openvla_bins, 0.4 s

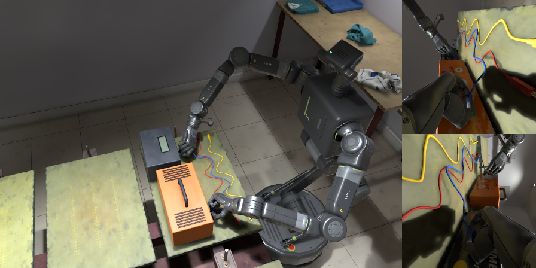R -101 86 1614, -67 63 38, 28 70 -66, 2, tips 18 35 106, 18 58 108, 6 45 63, -10 43 56, -22 42 51. L 38 323 1393, -67 64 37, 30 70 -65, 2, tips 19 -35 106, 19 -58 108, 6 -46 62, -10 -43 56, -22 -42 51. Base. Camera 1286, 1 -68 -73

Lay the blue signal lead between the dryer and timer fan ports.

125 129 128 129 128 130 1 128 128 128 128 128 128 128 128 128 128 128 128 128 128 128 126 128 127 128 128 128 0 128 128 128 128 128 128 128 128 128 128 128 128 128 128 128 128 128 128
